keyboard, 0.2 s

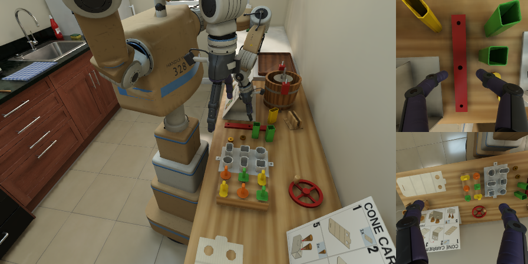R 40 307 446, 0 100 0, 39 0 92, 126, tips 0 -74 146, 0 74 147. L 234 664 897, 25 97 -5, -20 0 -98, 48, tips 0 32 146, 0 -32 146. Base. Camera 760, -4 65 76, 100 6 0

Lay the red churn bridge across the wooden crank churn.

R> d1 w1 L> f30 w4
